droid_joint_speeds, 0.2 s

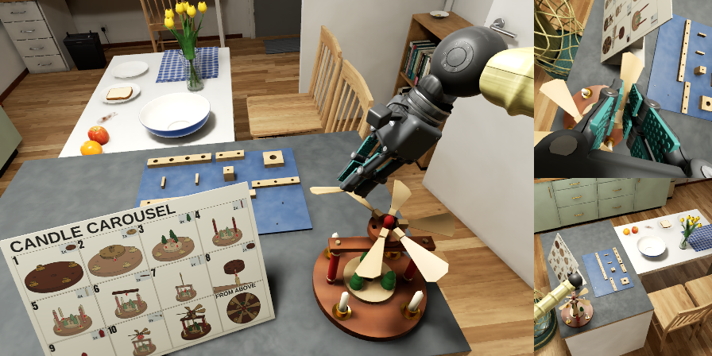R joints 163 80 20 120 126 71 118, 555 -382 301, 0 50 -86, 100 0 1, 11. Torso joints 741. Base. Camera 158 -214 698, 73 -3 -69, -8 -100 -4

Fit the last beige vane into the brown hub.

[0.37, 0.60, -0.08, 0.19, -0.46, 0.38, 0.47, 0.92, -0.003, 0.000, 0.000, 0.00]
